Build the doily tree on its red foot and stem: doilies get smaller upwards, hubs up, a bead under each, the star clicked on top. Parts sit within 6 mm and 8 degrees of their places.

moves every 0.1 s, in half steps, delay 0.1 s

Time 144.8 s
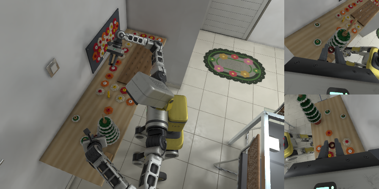C555 R453746480471571435409500541020e534737522 L443745350482571568597500525022e506724266

L512468547500534500500
L515462555500538500500
L515462555500540500500
L515462555502540501500
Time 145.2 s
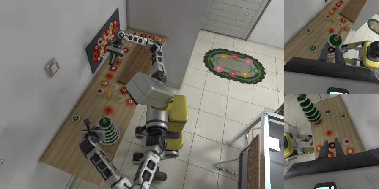C555 R453746481471571436409500541020e534737522 L446738360499571570600500501022e498716271

L514464552502538501500
L512470542500532500500e454480538
L509478531500524500500e461494529
L504488518500514500500e474504516
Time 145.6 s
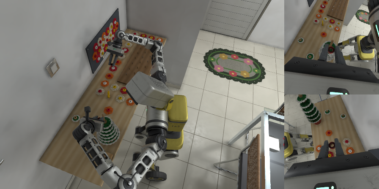C555 R453746481471571436409500541020e534737522 L449731370517571568597500475022e488709280

L501494507e486508506
hold
L500500500
hold
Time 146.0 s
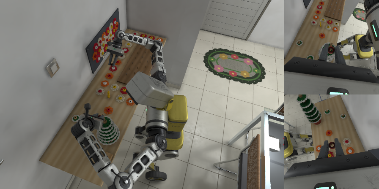C555 R453746481471571435409500541020e534737522 L449730372520571568596500471022e484710282

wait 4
L504500509
L506500519
L509502531e483506512
L510504534
